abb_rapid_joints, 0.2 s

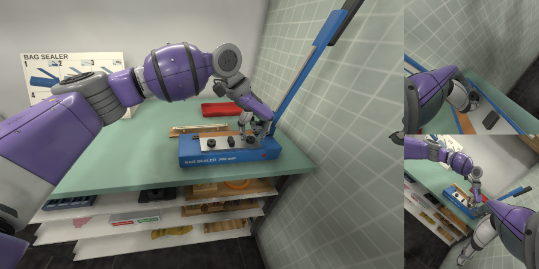R joints 63 145 13 132 -20 48 173, 338 -152 261, 0 0 -100, 80 60 -1, 96, tips 15 -12 123, 21 106 124, 4 106 125, -13 107 122. L joints 130 33 -81 88 107 -67 -25, 562 13 86, 0 1 -100, -18 98 1, 12, tips 15 -28 124, 15 -66 126, 6 -43 74, -10 -40 66. Torso joints 243. Base. Head 22 37. Camera 214 32 338, 74 30 -61, 37 -93 0
T_ROB_R: MoveAbsJ [63.2,145.0,12.9,132.0,-19.9,48.2,172.8], vmax, fine, tool0;
T_ROB_R: g_MoveTo 96.0;
T_ROB_R: Set_thumb [15.0,-12.0,123.1];
T_ROB_R: Set_index [21.1,105.7,124.2];
T_ROB_R: Set_middle [4.0,106.3,125.3];
T_ROB_R: Set_ring [-12.5,106.7,121.6];
T_ROB_L: MoveAbsJ [129.7,32.5,-80.5,88.3,106.7,-67.3,-25.2], vmax, fine, tool0;
T_ROB_L: g_MoveTo 11.8;
T_ROB_L: Set_thumb [15.1,-27.9,124.3];
T_ROB_L: Set_index [15.1,-65.8,125.5];
T_ROB_L: Set_middle [5.8,-43.4,74.4];
T_ROB_L: Set_ring [-9.8,-40.0,66.2];
Set_torso [243.1];
Set_base [0.0,0.0,0.0];
Set_head [21.8,37.3];

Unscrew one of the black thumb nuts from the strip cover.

T_ROB_R: Set_thumb [14.9,-12.0,123.1];
T_ROB_L: MoveAbsJ [134.2,35.8,-86.3,100.3,89.1,-60.7,12.3], vmax, fine, tool0;
T_ROB_L: g_MoveTo 0.0;
T_ROB_L: Set_thumb [16.1,-39.9,121.3];
T_ROB_L: Set_index [17.1,-51.8,121.5];
T_ROB_L: Set_middle [5.8,-43.4,71.4];
T_ROB_L: Set_ring [-9.8,-40.0,63.2];
